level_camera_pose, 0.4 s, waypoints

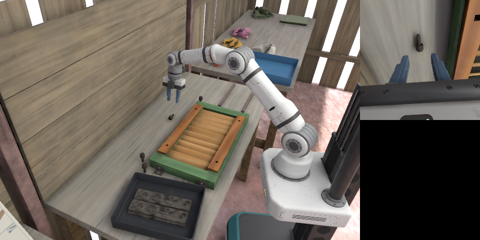R -23 816 1324, -4 99 -12, 90 -1 -43, 40. Base. Camera 1733, 1 58 81, 100 -2 0
R494704581496599488590499457040 B500500500

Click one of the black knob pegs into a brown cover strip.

R493704578516595528590498457040
